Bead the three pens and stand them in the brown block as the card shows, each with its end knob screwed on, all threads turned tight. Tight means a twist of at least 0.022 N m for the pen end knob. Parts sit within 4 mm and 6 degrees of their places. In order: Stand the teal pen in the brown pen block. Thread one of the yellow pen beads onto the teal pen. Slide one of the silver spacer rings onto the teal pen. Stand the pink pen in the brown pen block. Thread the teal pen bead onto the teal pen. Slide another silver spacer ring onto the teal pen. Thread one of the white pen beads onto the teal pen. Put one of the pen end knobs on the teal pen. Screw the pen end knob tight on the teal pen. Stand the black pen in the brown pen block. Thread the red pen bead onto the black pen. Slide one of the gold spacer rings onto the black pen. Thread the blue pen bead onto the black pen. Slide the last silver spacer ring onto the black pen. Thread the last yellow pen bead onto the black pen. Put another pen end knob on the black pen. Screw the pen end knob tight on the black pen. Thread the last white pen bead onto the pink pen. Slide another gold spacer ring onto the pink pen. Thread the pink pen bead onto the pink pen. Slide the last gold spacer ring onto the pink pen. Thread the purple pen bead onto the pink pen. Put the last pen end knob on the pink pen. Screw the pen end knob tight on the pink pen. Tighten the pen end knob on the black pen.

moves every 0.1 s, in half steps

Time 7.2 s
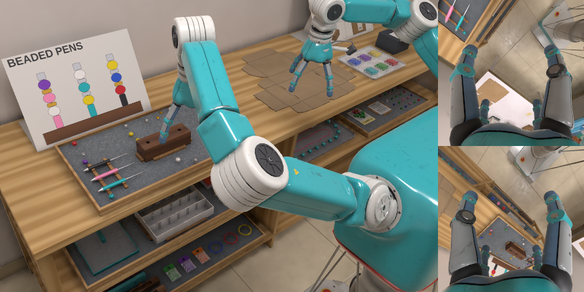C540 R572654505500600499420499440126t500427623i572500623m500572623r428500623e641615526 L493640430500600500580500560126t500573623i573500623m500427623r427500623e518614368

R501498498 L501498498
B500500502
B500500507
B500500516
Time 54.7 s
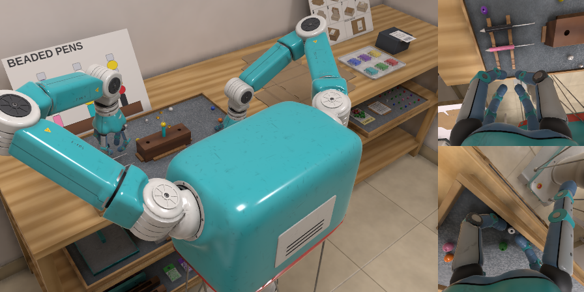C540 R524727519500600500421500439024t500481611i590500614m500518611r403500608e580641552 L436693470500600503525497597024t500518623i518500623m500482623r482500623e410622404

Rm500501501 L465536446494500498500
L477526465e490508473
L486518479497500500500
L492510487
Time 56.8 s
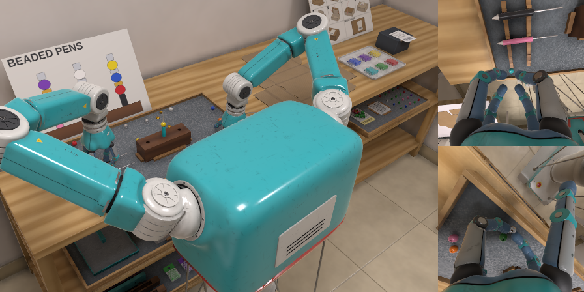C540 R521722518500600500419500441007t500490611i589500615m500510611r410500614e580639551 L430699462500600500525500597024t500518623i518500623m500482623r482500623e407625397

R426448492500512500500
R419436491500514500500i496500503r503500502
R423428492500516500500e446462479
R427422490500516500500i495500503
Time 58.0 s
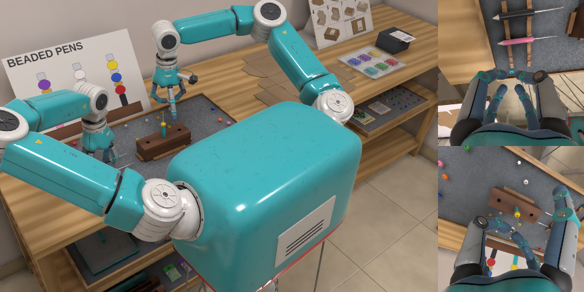C540 R470682513501600500404501471007t500490611i582500618m500510611r413500616e541624533 L430699462500600500525500597024t500518623i518500623m500482623r482500623e407626397

R459506494500506503500e463512479
R477508498500504503500
R488504499
hold
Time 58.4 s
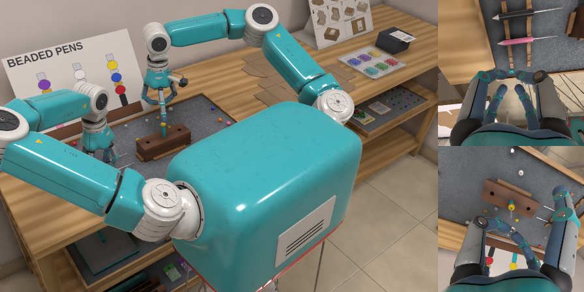C540 R465684513500600500403500474007t500490611i582500618m500510611r413500616e536626530 L430699462500600500525500597024t500518623i518500623m500482623r482500623e407626397

R501496498500500500500
hold
hold
R501498498
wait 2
R504500498
R505502496
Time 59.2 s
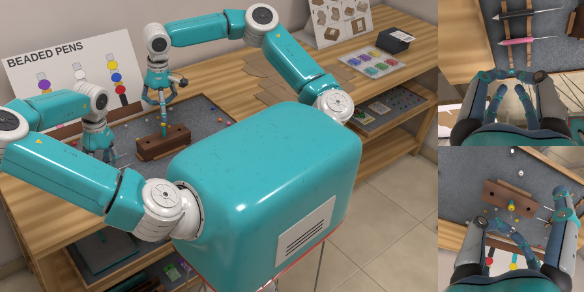C540 R465684512500600500403500474007t500490611i582500618m500510611r413500616e536626530 L430699462500600500525500597024t500518623i518500623m500482623r482500623e407626397

R507504498
R508506496
R508506496
R508506496
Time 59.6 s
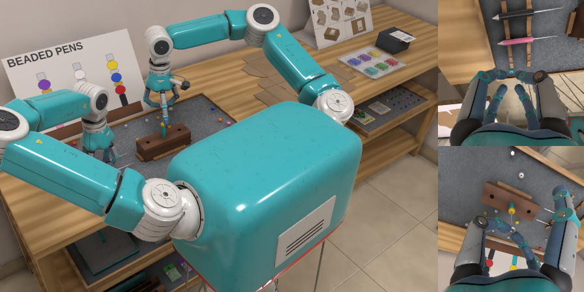C540 R466686512500600500403500474007t500490611i582500618m500510611r413500616e537626531 L430699462500600500525500597024t500518623i518500623m500482623r482500623e407626397

R505506496
R505506496
R505506496
R504508498
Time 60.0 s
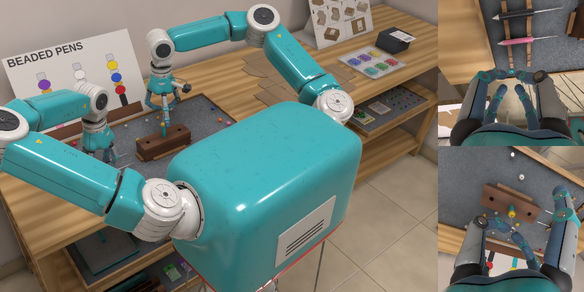C540 R467688511500600500403500474007t500490611i582500618m500510611r413500616e537627532 L430699462500600500525500597024t500518623i518500623m500482623r482500623e407626397

R501508498
R501508498
R501508498
R501508498
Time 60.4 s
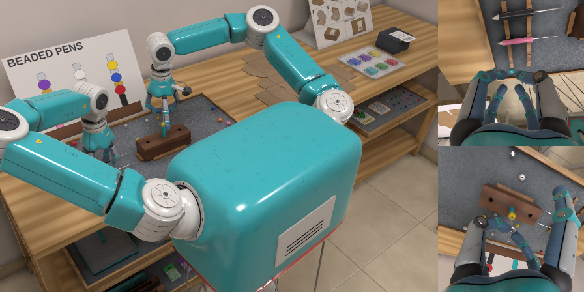C540 R467691511500600500403500474007t500490611i582500618m500510611r413500616e537628532 L430699462500600500525500597024t500518623i518500623m500482623r482500623e407626397

R501508498
R501508498t500503497m500497499r498500498
R501508498
R501508498
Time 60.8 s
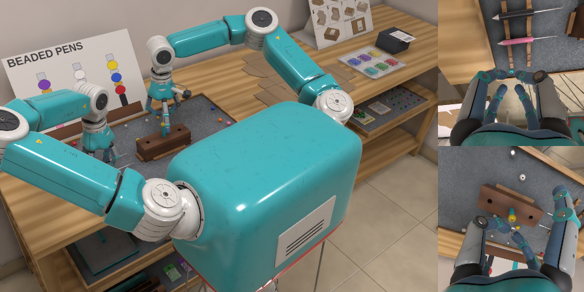C540 R467693511500600500403500474007t500490611i582500618m500510611r414500617e536629532 L430699462500600500525500597024t500518623i518500623m500482623r482500623e407626397

R501508498
R501508498
R501508498
R501508498
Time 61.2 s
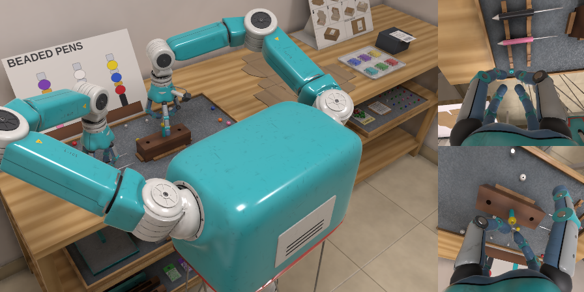C540 R467696511500600500403500474007t500490610i582500618m500511612r415500618e536631533 L430699462500600500525500597024t500518623i518500623m500482623r482500623e407626397

R501506498m500496497
R503506500
R503508500
R500508500
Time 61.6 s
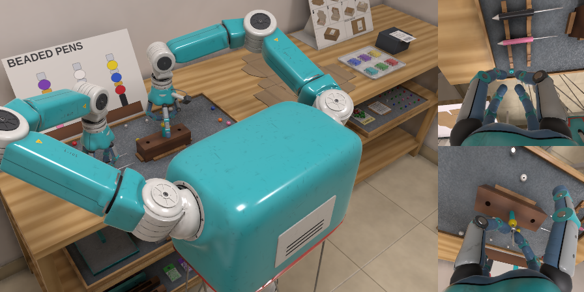C540 R467698511500600500403500474007t500490610i582500618m500511612r415500618e536632533 L430699462500600500525500597024t500518623i518500623m500482623r482500623e407626397

R501508498e495498496
R501508498
R501506498
L501498498
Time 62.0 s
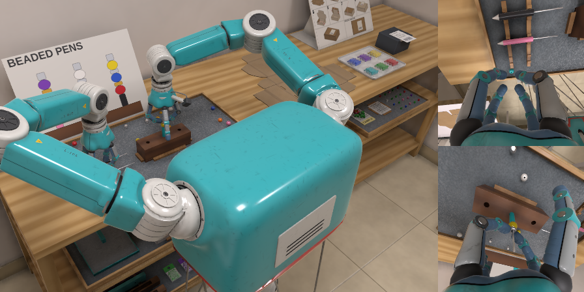C540 R467700512500600500403500474007t500490610i582500618m500511612r415500618e536632533 L430699462500600500525500597024t500518623i518500623m500482623r482500623e407626397

R501498498t500502499m500495496
hold
hold
hold
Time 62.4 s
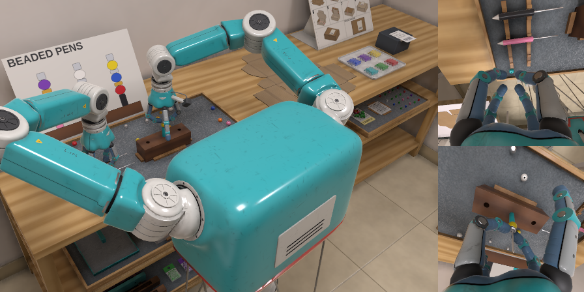C540 R467700511500600500403500474007t500490611i582500618m500510611r415500618e536632533 L430699462500600500525500597024t500518623i518500623m500482623r482500623e407626397

R501496498m500497498 L500506513500496500500
R501494498t500501499m500499499r498500499 L500520530500492500500
Rt500499500m500501500r499500500 L501542541500488500500
R501492498t500498500m500502500 L502558544499486502500
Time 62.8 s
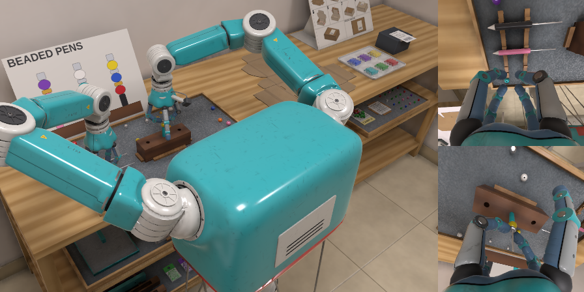C540 R467700511500600500403500474008t500489611i582500618m500511610r415500618e536632533 L430706469500600500519500598024t500518623i518500623m500482623r482500623e407628403

R501488498t500496500m500504500 L501550531500488500500
R501482498t500493500i504500498m500508500r497500498 L501532516502492501500
R501456498i508500495r495500496 L501516506502496501500
R504430498i509500495m500505501r491500493 L502508501
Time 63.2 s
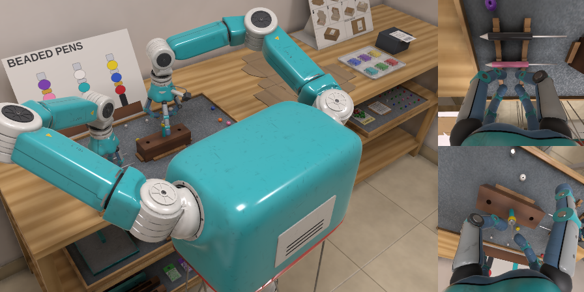C540 R467693511500600500403500474021t500483611i587500615m500517610r414500617e536630532 L430713473500600500513500599024t500518623i518500623m500482623r482500623e407633410

R519422492t500498500i508500494
R536430485i507500495
R560454477501500498500e546460509
R574480471i504500497r497500498e552466514
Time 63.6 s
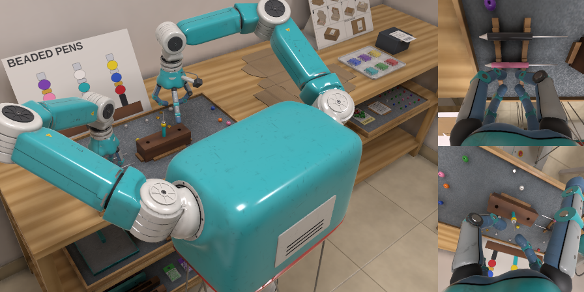C540 R477681508500600500403500474023t500482611i595500609m500518611r410500614e543621533 L430713473500600500513500599024t500518623i518500623m500482623r482500623e407633410

R561500476r496500497
R538508486
R518510493r496500497
R508506496r496500497
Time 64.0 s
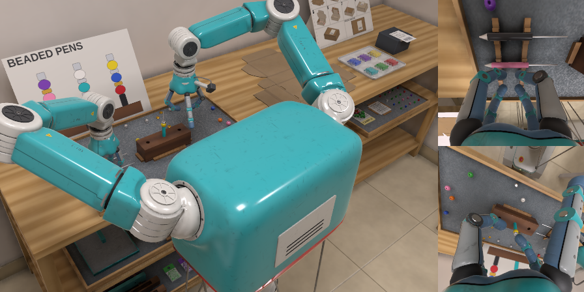C540 R484683505501600500403501474024t500481611i596500609m500518611r407500611e549619536 L430713473500600500513500599024t500518623i518500623m500482623r482500623e407633410

R504502498
hold
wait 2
Rt500498502i499500501m500503502r501500501
Rt500487510i494500505m500514510r506500505
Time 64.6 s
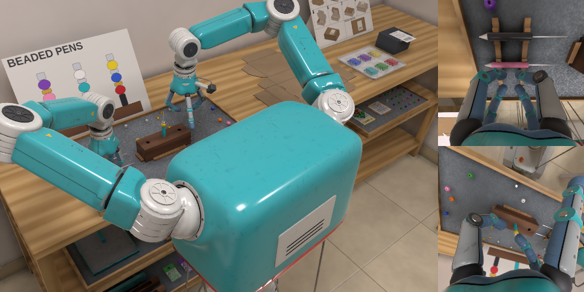C540 R485683505501600500403501474024t500481611i596500609m500519612r404500609e550620536 L430713473500600500513500599024t500518623i518500623m500482623r482500623e407633410

Rt500469514i485500510m500533514r515500510
Rt500453511i480500513m500547511r520500513
Rt500459503i482500510m500542503r518500510
Rt500473498
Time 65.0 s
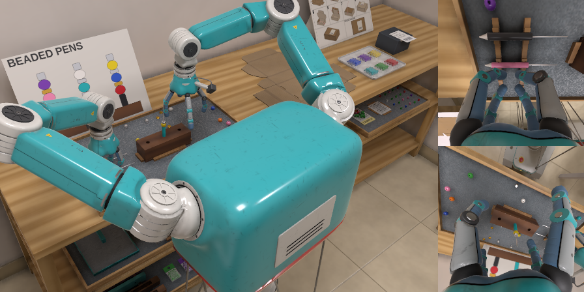C540 R485683505501600500403501474109t500438626i579500620m500561626r421500620e550620536 L430713473500600500513500599024t500518623i518500623m500482623r482500623e407633410

Rm500512497
hold
hold
Rt500509500i491500501m500492500r509500501 L496508509500498500500
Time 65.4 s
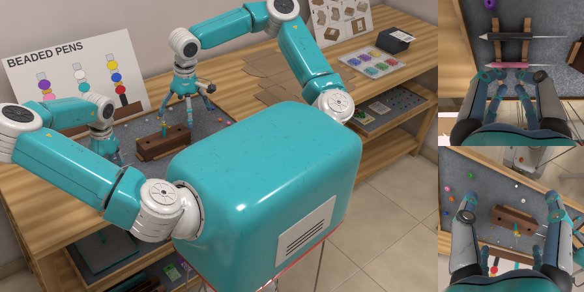C540 R485683505501600500403501474126t500427623i573500623m500572623r427500623e549620536 L430713473500600500513500599024t500518623i518500623m500482623r482500623e407633410

Rt500512500i487500501m500488500r513500501 L488520519
Rt500511499i488500500r512500500 L490526517
Rt500508499i490500499m500490499r510500499 L494528511
Rt500506499i490500499m500490499r510500499 L498524503e502510511
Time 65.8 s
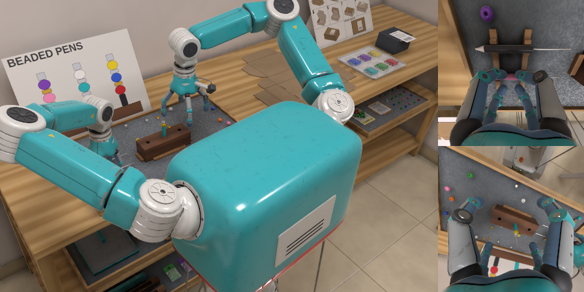C540 R484683505501600500403501474107t500440623i560500624m500560624r440500624e549620536 L428719477500600500513500599024t500518623i518500623m500482623r482500623e407637414

Rt500506500i489500500m500489500r511500500 L500516500
Rt500505500i488500500m500488500r512500500 L501506498
Rt500506500i488500500m500488500r512500500
Rt500507500i488500500m500488500r512500500 L501498498
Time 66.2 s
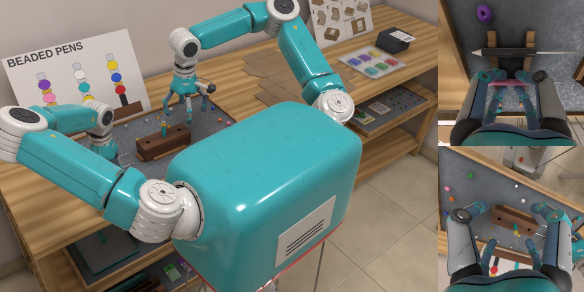C540 R485683505501600500403501474087t500447623i547500623m500547623r453500623e550620536 L428722477500600500513500599024t500518623i518500623m500482623r482500623e407638415

Rt500509500i488500500m500488500r512500500
Rt500509500i488500500m500488500r512500500
Rt500509500i488500500m500488500r512500500 Lr499500501
Rt500511500i488500500m500488500r512500500
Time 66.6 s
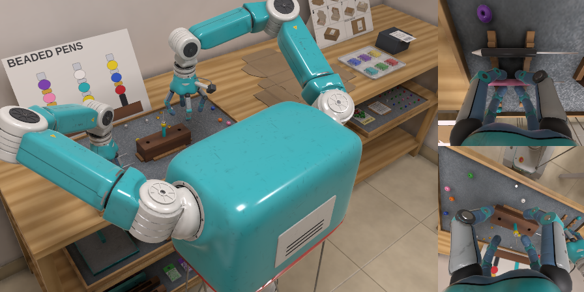C540 R485683505501600500403501474063t500457623i534500623m500533623r466500623e550620536 L428722477500600500513500599024t500518623i518500623m500482623r482500623e407638415

R500496497499500502500t500512500i489500500m500489500r511500500 Lt500495500i495500500m500504500r504500500
R497490498494502505500t500512500i495500500m500494500r505500500
R494482495488504509500t500512500i495500500m500495500r505500500 Lt500495500m500504500r505500500
R490474493480504513500t500502500i497500499m500497499r503500499 Lt500500499i495500500r501500500
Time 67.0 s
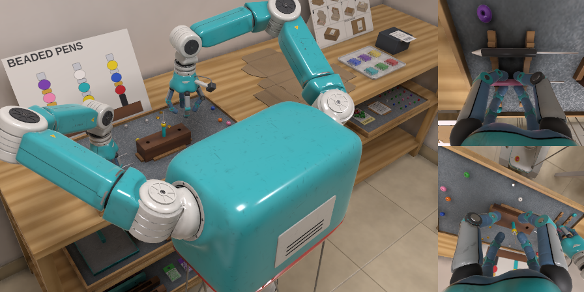C540 R483682504497600496403496475040t500471623i525500623m500524623r475500623e551620537 L428722477500600500513500599018t500515624i515500623m500484623r484500623e407638415

R487470490476504515500t500503499i490500497m500491497r510500497 Lt500497498i495500498m500504498r505500498
R486468492475506516500t500504500i499500500m500499500r501500500 Lt500493497i491500495m500509496r510500495
R486466489474506518500t500504499i497500499m500497499r503500499 Lt500492497i491500494m500510495r511500494
R486466489473506520500t500506498i495500498m500494498r505500498e525512516 Li491500495r510500495
